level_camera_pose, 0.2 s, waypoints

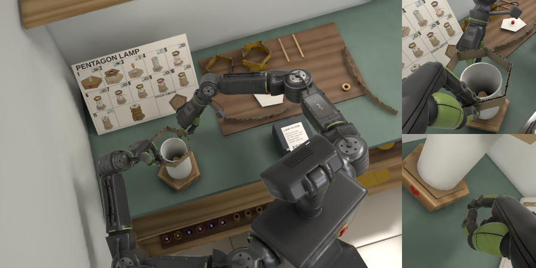R -194 1678 890, 0 100 1, -87 0 -49, 0, tips 33 78 95, 29 110 121, 5 40 64, -10 38 59, -22 37 55. L -283 1519 697, 41 90 -10, -12 -5 -99, 0, tips 16 -39 125, 24 -52 126, 6 -54 125, -10 -43 56, -22 -41 51. Base. Camera 1740, -8 88 46, 100 9 0
R452919473500600501413500451000t500500500i500500500m500500500r500500500l500500500 L429880424541590490488495401000t500500500i500500500m500500500r500500500l500500500 B500500500

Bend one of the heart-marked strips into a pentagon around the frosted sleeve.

R452919473499600500413499451000t500501500i500501500m500499500r500500501 L429880424543590492487497401000t504482493i498507498m499506497 B500500499
